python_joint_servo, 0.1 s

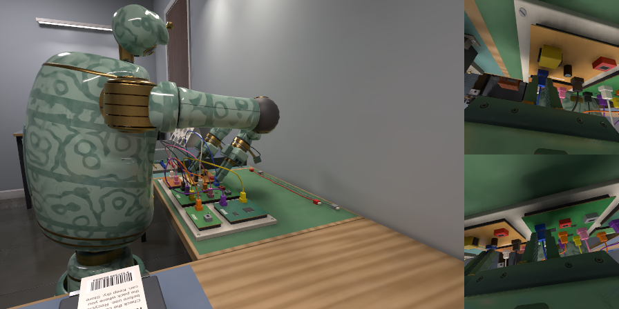R joints 99 2 -103 74 -89 110 32, 394 31 856, -62 0 -79, 1 -100 -1, 15. L joints 110 40 -117 110 -89 102 28, 343 187 855, -62 0 -78, -1 -100 0, 15. Torso joints 234. Base. Camera 47 -824 1121, 41 89 -20, 91 -42 1
right.servo_j([1.726, 0.040, -1.794, 1.291, -1.558, 1.914, 0.557])
right.gripper.move(0.015)
left.servo_j([1.916, 0.703, -2.042, 1.925, -1.545, 1.776, 0.491])
left.gripper.move(0.015)
torso.move(0.234)
base.move(0.000, 0.000, 0.000)

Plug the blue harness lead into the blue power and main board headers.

right.servo_j([1.712, 0.039, -1.804, 1.293, -1.571, 1.896, 0.568])
right.gripper.move(0.000)
left.servo_j([1.898, 0.703, -2.047, 1.928, -1.563, 1.748, 0.508])
left.gripper.move(0.000)
torso.move(0.233)
base.move(0.000, 0.000, -0.001)
